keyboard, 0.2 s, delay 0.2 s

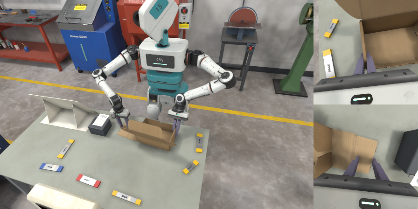R -305 1054 950, 8 100 0, -95 7 32, 51. L 52 1033 835, -19 86 -48, -92 1 39, 9. Base. Camera 1869, -5 67 74, 100 7 0

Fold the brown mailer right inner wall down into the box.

R> d4 r19 s3 x2 L> x9
